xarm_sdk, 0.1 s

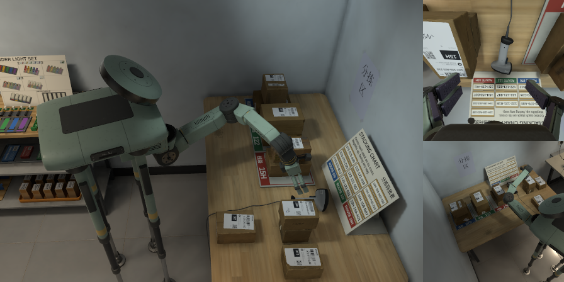R 716 -384 234, 41 -15 -90, 34 94 0, 119. Base. Camera -15 -1185 1438, 27 67 -69, 93 -38 -1
arm.set_servo_cartesian([715.9, -384.0, 234.4, -179.8, 26.2, 160.2])
arm.set_gripper_position(842)
base.move(0.0, 0.0, 0.0)

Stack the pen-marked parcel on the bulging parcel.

arm.set_servo_cartesian([692.2, -431.1, 235.6, -180.1, 26.8, 160.1])
base.move(-0.2, -0.1, 0.0)
